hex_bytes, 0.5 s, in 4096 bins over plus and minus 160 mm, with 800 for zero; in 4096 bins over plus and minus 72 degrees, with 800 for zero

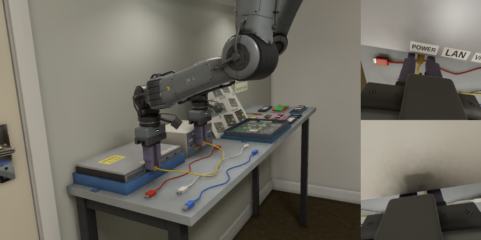R 63 321 1206, 0 100 0, 53 0 85, 22. L -102 317 943, 0 100 0, 53 0 85, 22. Base. Camera 374, -1 19 98, 100 6 0

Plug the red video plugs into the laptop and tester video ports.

79880478C80080080EC4178B8007918008037EBC41800800800
